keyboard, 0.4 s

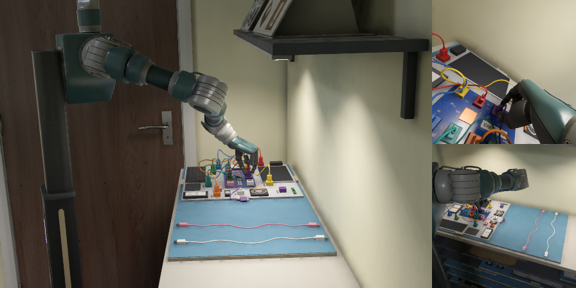R 103 528 1833, 8 100 5, 100 -8 -2, 4, tips 14 33 125, 15 61 126, 6 44 66, -10 42 59, -22 41 53. Camera 593, -1 23 97, 100 3 0

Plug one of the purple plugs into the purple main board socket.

> z9 thumb 0 -7 1 index -1 6 1 middle 0 0 3 ring 0 0 2 little 1 -2 5
